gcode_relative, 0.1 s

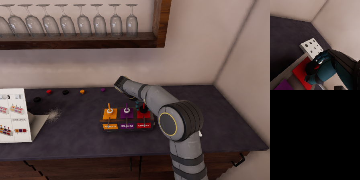R 504 89 141, 0 0 -100, 9 -100 0, 48, tips 13 9 104, 18 69 105, 3 70 105. Base. Camera 26 156 662, 78 -3 -63, -4 -100 0

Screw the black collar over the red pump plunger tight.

G91 G1 X-0.6 Y-0.2 Z0.5 A0.1 B0.2 C11.6 S48.1
